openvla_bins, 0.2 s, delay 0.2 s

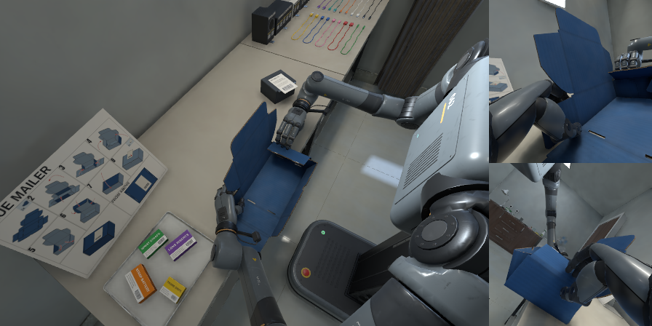R 157 -69 857, -32 90 29, -39 16 -91, 30, tips 17 24 124, 26 70 125, 6 71 125, -15 70 121. L -22 110 810, 32 -20 93, 44 90 4, 28, tips 19 -25 123, 26 -69 125, 6 -70 125, -15 -69 121. Base. Camera 1565, -4 -55 -84

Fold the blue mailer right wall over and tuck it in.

128 128 128 128 128 128 75 128 128 128 128 128 128 128 128 128 128 128 128 128 127 129 128 128 128 132 127 128 128 128 128 128 128 128 128 128 128 128 128 128 128
